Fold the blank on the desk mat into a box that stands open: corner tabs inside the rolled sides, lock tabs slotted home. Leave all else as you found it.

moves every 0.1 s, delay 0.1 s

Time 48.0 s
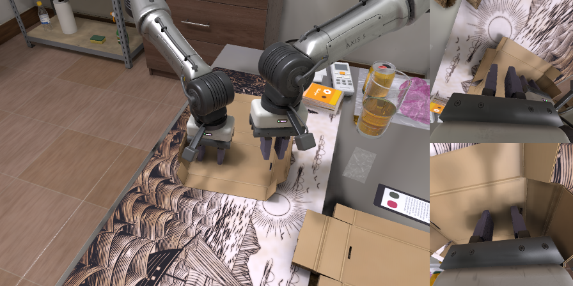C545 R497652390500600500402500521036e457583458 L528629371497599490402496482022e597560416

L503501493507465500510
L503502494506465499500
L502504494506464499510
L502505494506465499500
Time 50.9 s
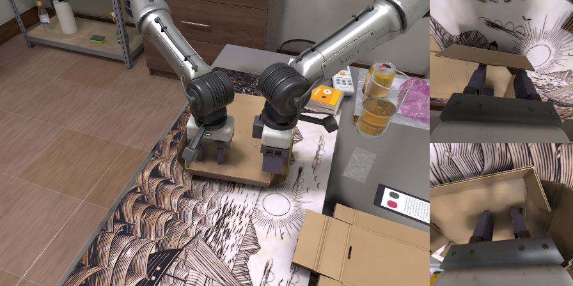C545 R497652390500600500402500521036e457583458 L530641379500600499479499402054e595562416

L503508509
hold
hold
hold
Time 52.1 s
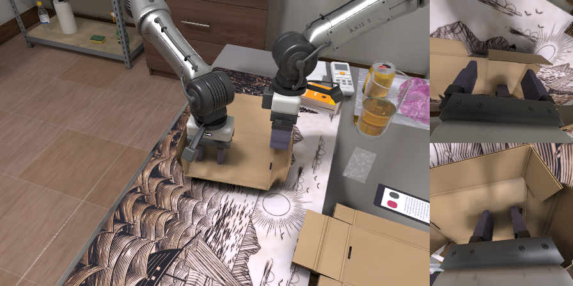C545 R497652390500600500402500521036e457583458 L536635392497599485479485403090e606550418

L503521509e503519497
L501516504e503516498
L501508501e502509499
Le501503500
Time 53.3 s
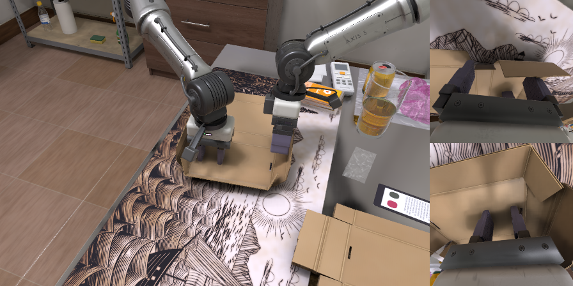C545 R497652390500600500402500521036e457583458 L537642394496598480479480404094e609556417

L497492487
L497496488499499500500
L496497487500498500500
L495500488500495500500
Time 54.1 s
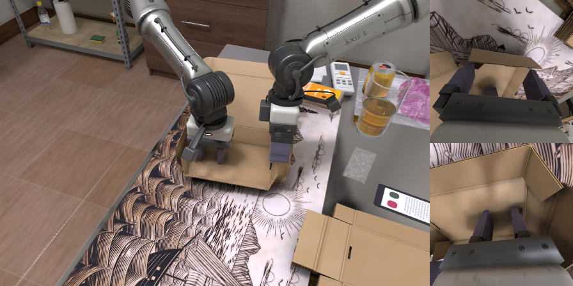C545 R497652390500600500402500521036e457583458 L533637384498598480489480403094e604557416

L497508488501498500500
L498508489503500500500
L499507492506500500500
L499506496507500499500e492507500
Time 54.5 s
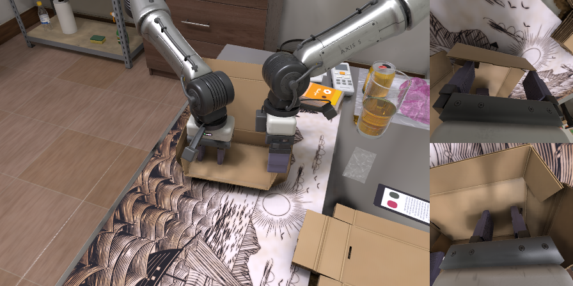C545 R497652390500600500402500521036e457583458 L531640379499598482493482402094e600561416

L500504500507500499500
L500502506508502499500
L501500510508504500500
L500499512508506500500
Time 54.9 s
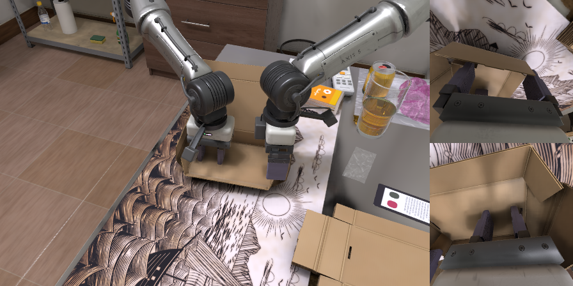C545 R497652390500600500402500521036e457583458 L531641378500600493492493401094e598564416

L499500513507508499484
L498503510504508499500
L498506506502507499470
L499508503500505500500
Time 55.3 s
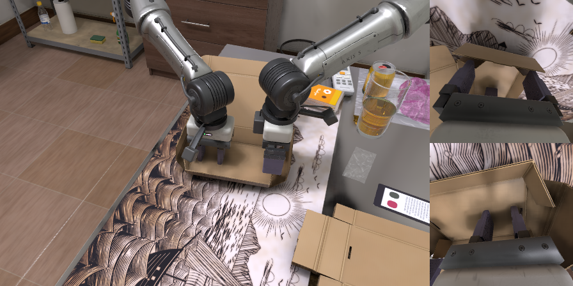C545 R497652390500600500402500521036e457583458 L531640382501600502483502402093e598564416

L500509502500503500469
L501508502499502500500
L500506502498501500500
hold
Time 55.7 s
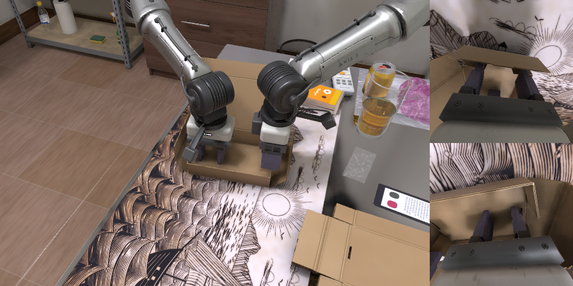C545 R497652390500600500402500521036e457583458 L530642382501600501477501403057e598566416

hold
L501502502500500501496
hold
hold
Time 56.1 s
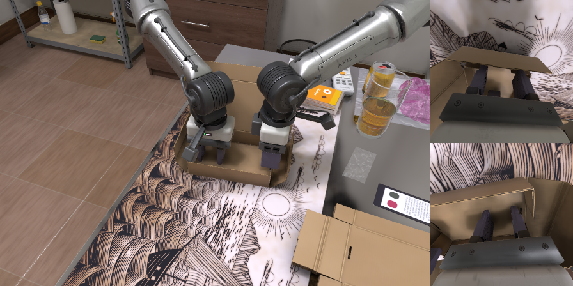C545 R497652390500600500402500521036e457583458 L530643382500600500477500403049e598566416

L499503502
L499505502
hold
hold
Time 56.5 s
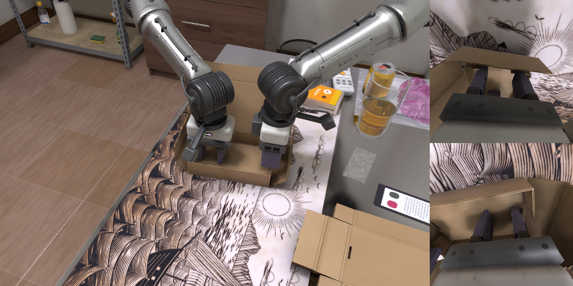C545 R497652390500600500402500521036e457583458 L530643382500600500477500403048e598566416

R501497503
R500486502
R500468501
R499456500
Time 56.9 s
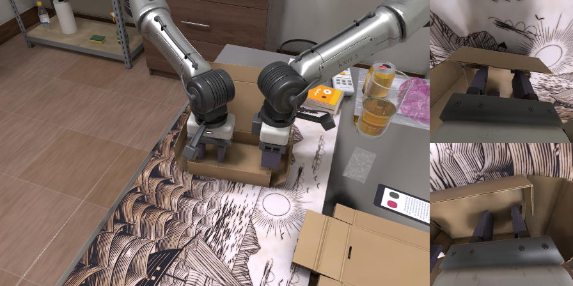C545 R497650391500600500402500521036e456582458 L530643382500600499477499403048e598566416

R499450500
R495453501500500500503
R479466504
R463481508501500500507e473485514
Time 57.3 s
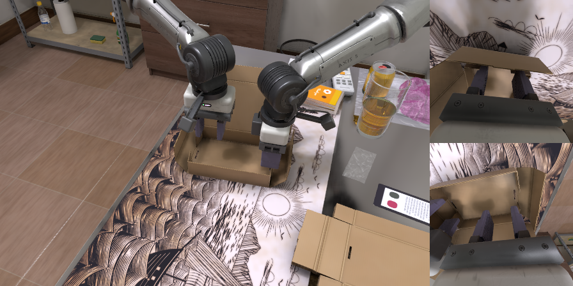C545 R496630390500600500402500521036e452572459 L530643382500600500477500403048e598566416

R453494511501500500500e469492517
R451500511500500500510e468496520
R455511511
R462519509
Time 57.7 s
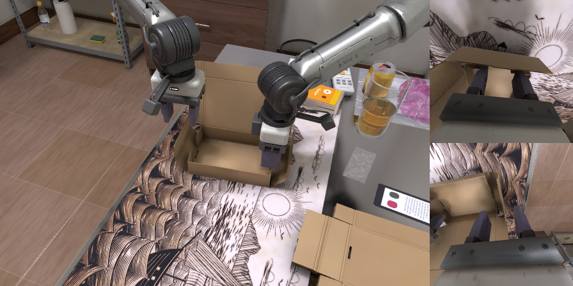C545 R479625393500600500402500521046e440568465 L530643382500600499477499403048e598566416

R479528505
R494529502
R503525501
R503517500
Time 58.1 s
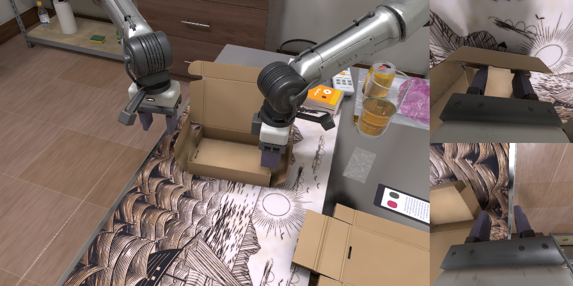C545 R468635396500600500402500521046e435574469 L530643382500600499477499403048e598566416

R502509500
hold
hold
hold
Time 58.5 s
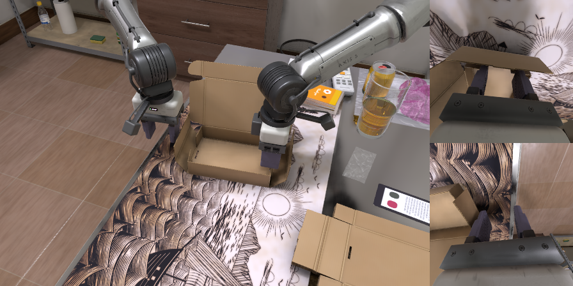C545 R469640395500600500402500521046e436576468 L530643382500600500477499403048e598566416

hold
hold
R500501502
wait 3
R508500500
R515499499
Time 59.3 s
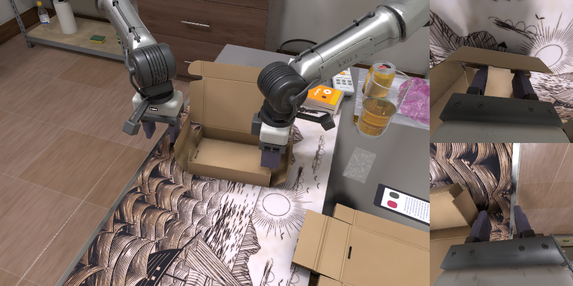C545 R469640395500600500402500521046e436576468 L530643382500600500477499403048e598566416

R517498499e509496492
R514497499
R513497498
R513498498
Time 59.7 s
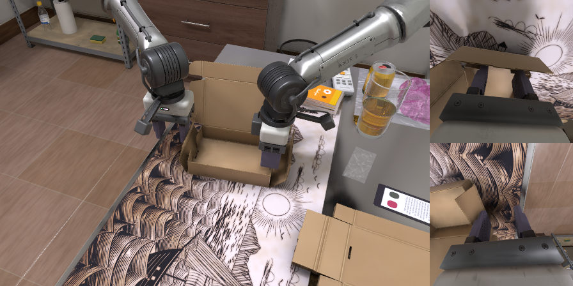C545 R476639395500600500402500521046e439575466 L530643382500600499477499403048e598566416

R513500498
R513502498
R513505498
R513509498
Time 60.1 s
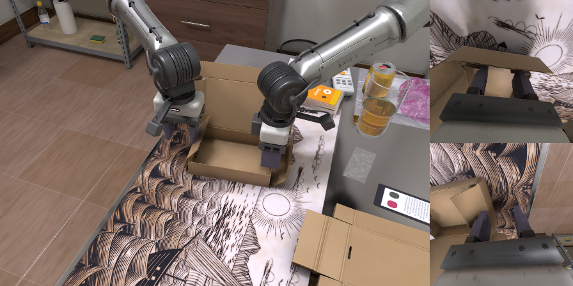C545 R481639393500600500402500521046e442575464 L530643382500600500477500403048e598566416

R511512498
R509512499
R506513500
R507515500500500500487
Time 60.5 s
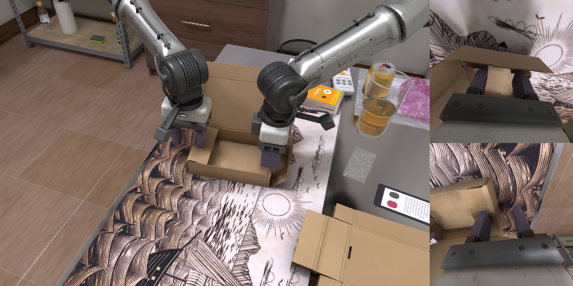C545 R484642392500600500402500521045e446577462 L530643382500600500477500403048e598566416

R510513500
R511509499500500501477
R508507499
R504508500500500500482
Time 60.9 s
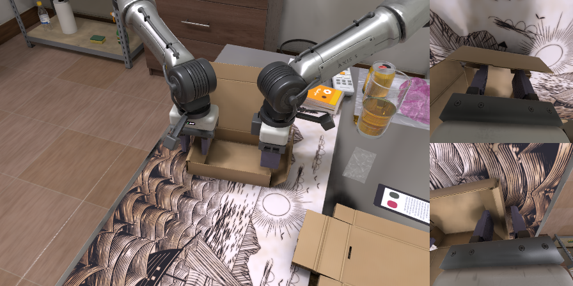C545 R489646392500600500402500521031e449580461 L530643382500600500477500403048e598566416

R498508502
R498508502500500500490
R498506502500500500482
hold
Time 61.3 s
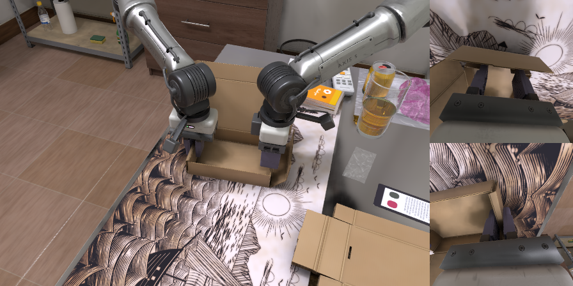C545 R487648392499600500402499521009e449582461 L530643382500600500477500403048e598566416

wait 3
R502507502500500499504
R501511503
R501515504e500504501
R502518504
R502519505500500500504
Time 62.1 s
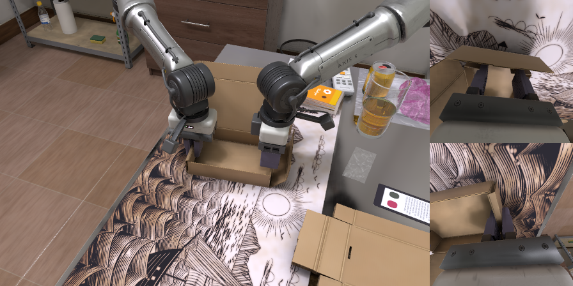C545 R487649392500600500402500521008e449582461 L530643382500600500477500403048e598566416

R502518505
R502517505
R502515505
R502509504
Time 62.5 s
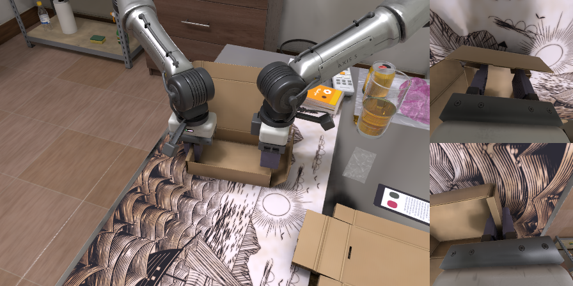C545 R487651392500600499402500521009e449583461 L530643382500600500477500403048e598566416

R502503503
R501501503
hold
hold
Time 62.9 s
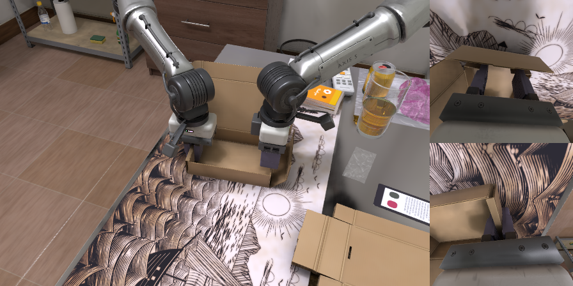C545 R487652392500600499402500521008e449583461 L530643382500600500477500403048e598566416

hold
L501494501e499492500
L501482501500502499500
L503468500500507500500
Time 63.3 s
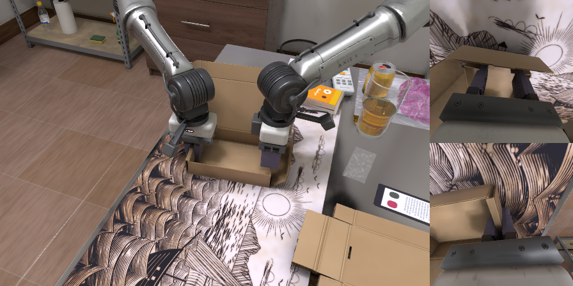C545 R487652392500600499402500521008e449583461 L530642382500600500477500403049e598565416

L508464499500514500500
L514472497500525500500
L518486497500534500500e517494500
L520496496500538500500e517498500
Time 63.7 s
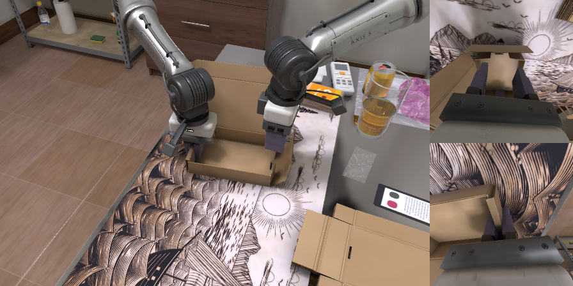C545 R487652392500600499402500521008e449583461 L533629382500600500458500409049e603558416

L520498496500538500500e519500501
L521499496500538500500e519501501
L521499496500539499497e518503501
L520499496500539499500e516503501
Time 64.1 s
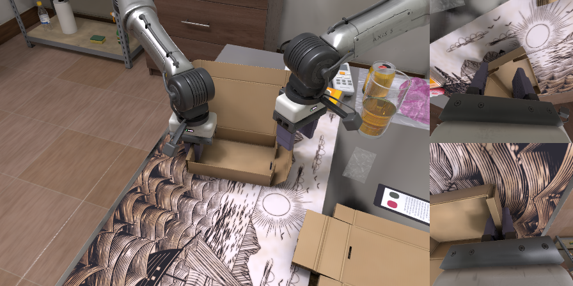C545 R487652392500600499402500521008e449583461 L541628380500600500417500445049e611558417

L519501496501538500500e516501502
L519506497501538500500
L517512497500536500500
L510522499500525500500
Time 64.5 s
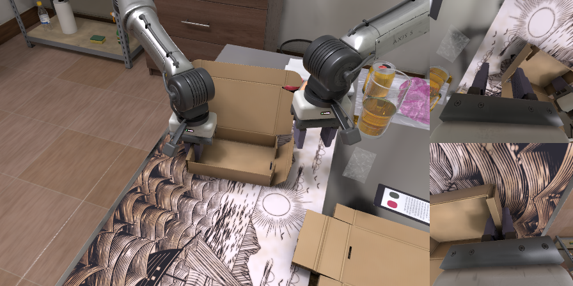C545 R487652392500600499402500521008e449583461 L549628379500600500400500497046e618559417

L502528500500512500500
L498525501500504500500
L498517501
L499508500
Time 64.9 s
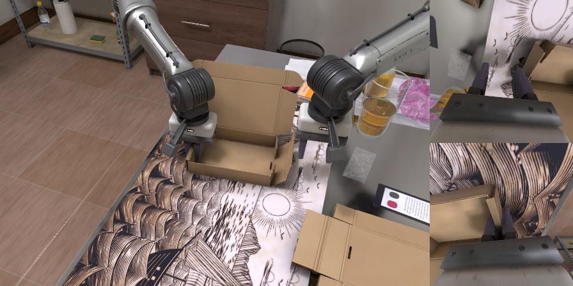C545 R487652392500600499402500521008e449583461 L552638378500600500402500521046e619565417

hold
L500500500
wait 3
L500500500
L500499499
hold
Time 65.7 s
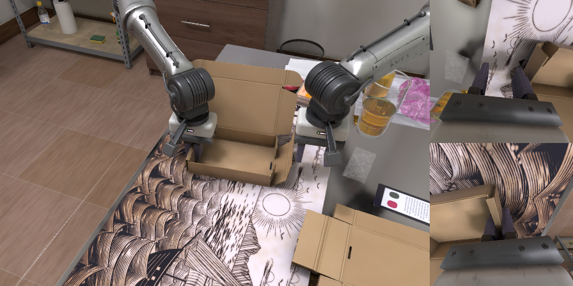C545 R487652392500600499402500521008e449583461 L551640378500600500402500521046e618566417

L500500500
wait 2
L494501502e493497499
L488501504500501500500
L483499504
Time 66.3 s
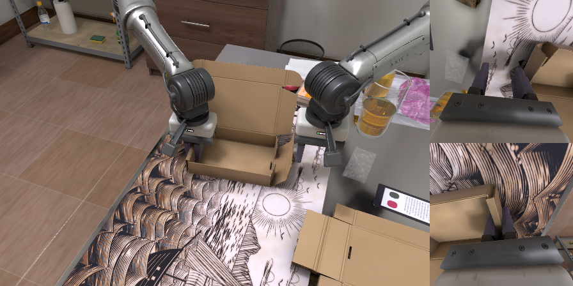C545 R487652392500600499402500521008e449583461 L551640378500600500402500521046e617566417

L483497504
L483496505
L484497504
L484499504
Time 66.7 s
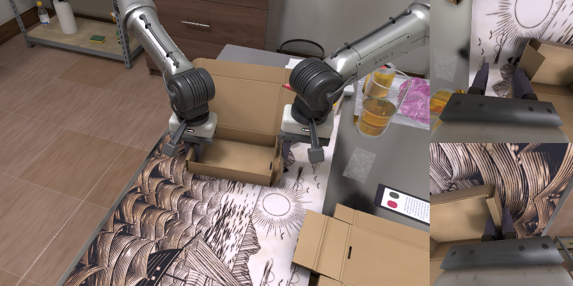C545 R487652392500600499402500521008e449583461 L544639380500600500402500522046e612566416

L484501504
L485505504
L487509503
L490512503
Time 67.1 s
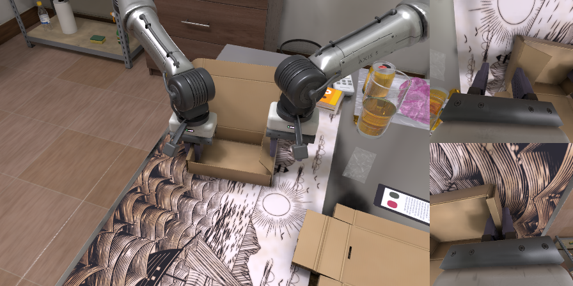C545 R487652392500600499402500521008e449583461 L537639381500600500402500522045e606567416

L493511502
L495511502e493503500
L495512502500500500487
L493510502
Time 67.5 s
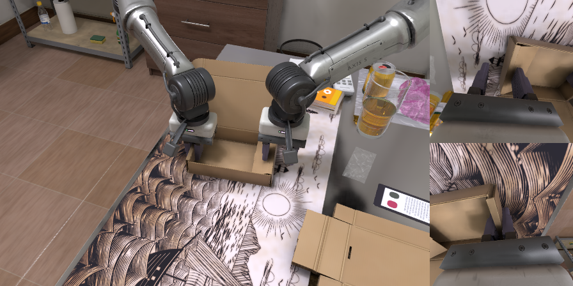C545 R487652392499600499402500521008e449583461 L534643382500600500402500522046e603569416

L490508502500500500477
L491506502
L496507501499500500486
L502507500
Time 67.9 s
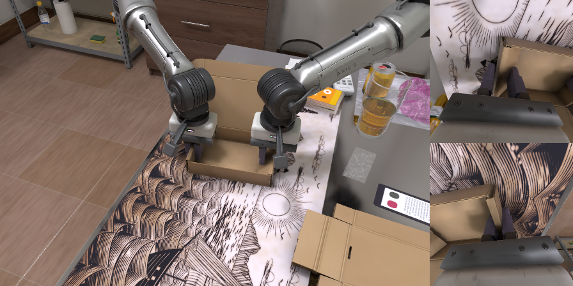C545 R487652392500600499402500521008e449583461 L530647383500600500402500522023e599571416

L504508500
L504507500
hold
L503503500500500500482
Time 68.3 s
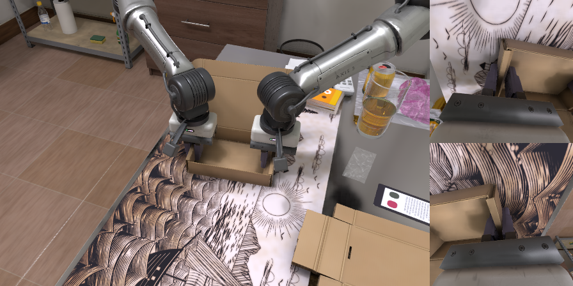C545 R487652392500600499402500521008e449583461 L530649383500600499402500522018e599572416

hold
hold
L501502501500500499500
hold
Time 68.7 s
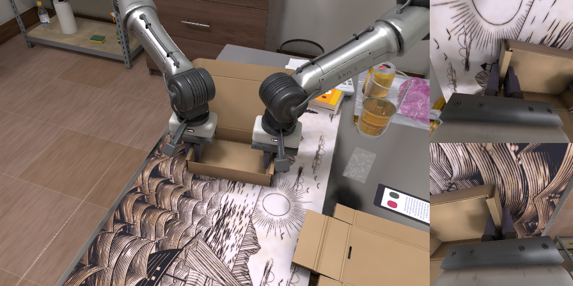C545 R487652392499600499402500521008e449583461 L531649382499600500402499522013e600573416

hold
hold
L501501501
hold
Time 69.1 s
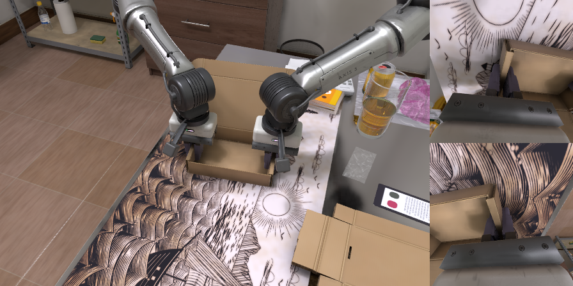C545 R487652392499600499402500521008e449583461 L531649382499600500402500521010e600573416

L500501501
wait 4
L500505502500500500504
L500510503
L501513503
